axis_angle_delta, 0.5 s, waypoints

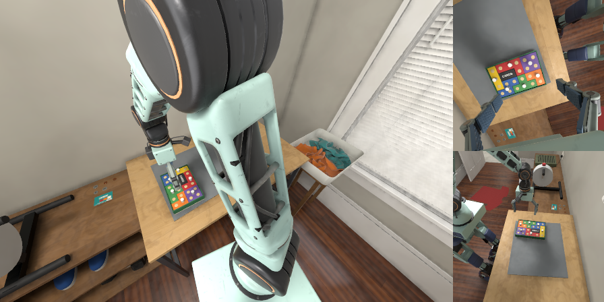R 410 162 200, 1 1 -100, -100 -9 -1, 128. Base. Camera -5 104 703, 65 -27 -71, -39 -92 0

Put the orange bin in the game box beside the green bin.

position: 0.6 -0.1 1.2; rotation: -0.84 0.54 -0.07 0.2; gripper: 13.8
base: 0.0 0.0 0.0
